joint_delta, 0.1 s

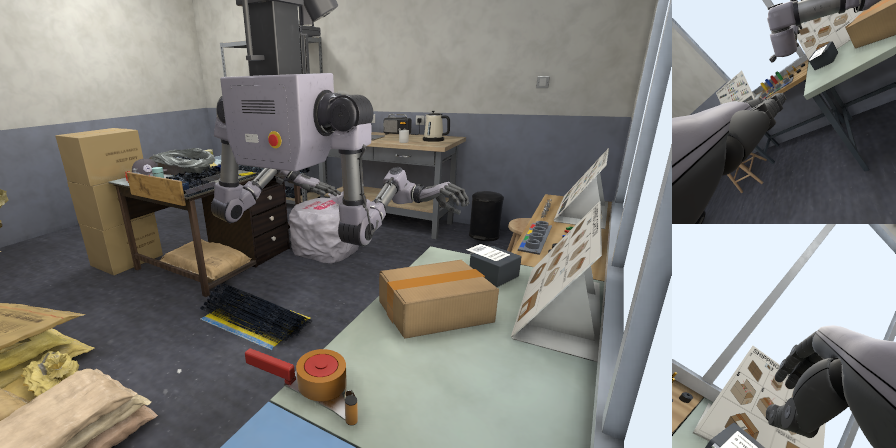R joints -3 0 116 88 91 -113, 384 -447 204, -2 -82 -57, -2 -57 82, 28, tips 15 25 124, 22 68 125, 5 69 125, -13 69 122, -33 70 109. L joints -11 11 132 56 -87 -48, 359 146 134, 11 -26 -96, -37 89 -28, 29, tips 55 -104 75, 30 -143 97, 5 -154 102, -20 -141 102, -45 -123 84. Torso joints 436. Base. Camera -947 -819 646, 78 52 -35, 54 -84 -3

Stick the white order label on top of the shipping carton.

R499500496500500504500t500500500i500500500m500499500r500500500l500501500 L500500500500500500499t500500500i500500500m500501501r500497496l500500500 B500500500
